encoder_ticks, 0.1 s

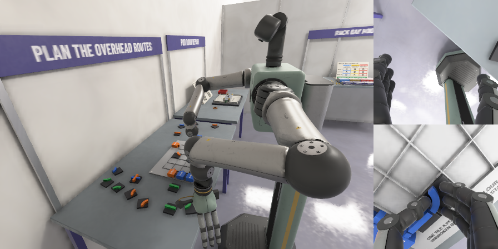R joints 85 5 -118 93 -65 -4 -44, 428 -7 858, -5 -5 -100, -76 -65 7, 18, tips 0 -17 144, 23 15 146, 0 19 147, -23 15 146. L joints 96 99 -112 131 -81 -13 -120, 276 462 962, -3 4 -100, 48 -88 -5, 126, tips 0 76 145, 23 -74 147, 0 -74 147, -23 -74 147. Torso joints 835. Base. Camera 182 893 1550, 28 -87 -41, -96 -28 -6
3012,2109,708,3101,1311,2005,1552,18,0,-17,144,23,15,146,0,19,147,-23,15,146,3137,3175,775,3534,1126,1905,680,126,0,76,145,23,-74,147,0,-74,147,-23,-74,147,835,0,0,2048

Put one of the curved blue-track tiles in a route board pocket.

3012,2108,708,3099,1311,2007,1551,32,0,-30,145,23,20,147,0,21,146,-23,20,147,3138,3174,775,3533,1126,1905,680,126,0,76,145,23,-74,147,0,-74,147,-23,-74,147,835,0,0,2048
